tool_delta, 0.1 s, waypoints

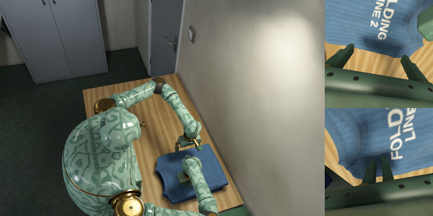R 196 1268 524, -1 100 1, 95 0 30, 14. L 200 1190 692, 0 100 0, -95 0 -32, 110. Base. Camera 1381, 4 77 64, 100 -5 0

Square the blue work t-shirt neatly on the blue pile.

R515502499500500500500 L501500501 B500500500
